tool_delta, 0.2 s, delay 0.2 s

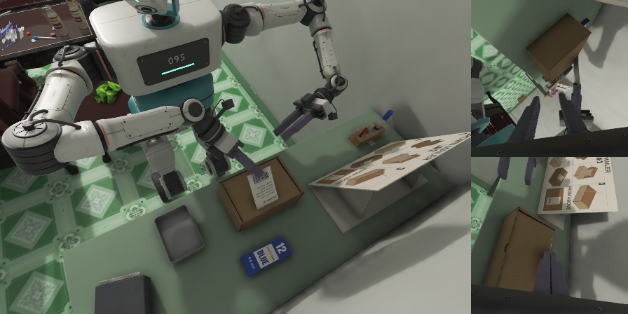R 95 622 326, 71 64 -28, 34 -67 -66, 0. L 187 651 489, -74 28 -62, 39 -58 -72, 40. Base. Camera 792, 4 86 52, 100 -5 0

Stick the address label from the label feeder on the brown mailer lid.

R495468515500500500500 L500500500 B500500500
